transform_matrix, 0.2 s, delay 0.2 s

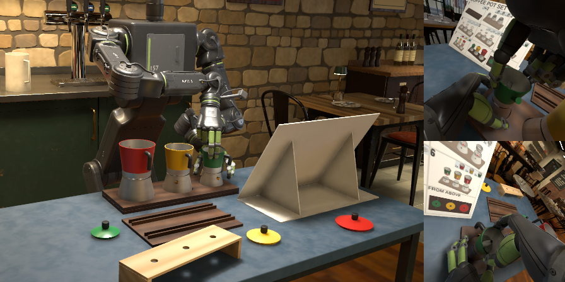R 468 -66 120, 1 -1 -100, 79 -62 1, 60, tips 16 8 124, 23 83 125, 6 83 125, -10 43 56, -22 42 51. L 457 -53 47, 58 -53 -62, -68 -74 -1, 90, tips 15 6 124, 24 -99 125, 6 -99 125, -10 -40 66, -21 -39 59. Base. Camera 1649 -1083 567, -74 63 -26, 64 77 6
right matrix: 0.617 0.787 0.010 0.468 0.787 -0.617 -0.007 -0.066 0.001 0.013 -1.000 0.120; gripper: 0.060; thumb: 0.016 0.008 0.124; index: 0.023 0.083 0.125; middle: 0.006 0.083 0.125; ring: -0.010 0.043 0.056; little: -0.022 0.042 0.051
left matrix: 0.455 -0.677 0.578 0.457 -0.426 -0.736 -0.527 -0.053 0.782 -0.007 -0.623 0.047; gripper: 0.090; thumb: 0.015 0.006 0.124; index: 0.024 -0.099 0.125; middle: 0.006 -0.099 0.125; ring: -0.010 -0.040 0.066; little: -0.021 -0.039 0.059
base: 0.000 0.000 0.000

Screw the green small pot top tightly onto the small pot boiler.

right matrix: 0.620 0.785 0.006 0.468 0.785 -0.620 -0.004 -0.066 0.000 0.007 -1.000 0.120; gripper: 0.045; thumb: 0.019 0.037 0.120; index: 0.021 0.068 0.123; middle: 0.006 0.069 0.123; little: -0.021 0.042 0.051
left matrix: 0.451 -0.684 0.573 0.463 -0.430 -0.729 -0.532 -0.060 0.782 -0.006 -0.623 0.046; gripper: 0.064; thumb: 0.015 -0.008 0.125; index: 0.024 -0.084 0.125; middle: 0.006 -0.084 0.125; ring: -0.010 -0.041 0.066
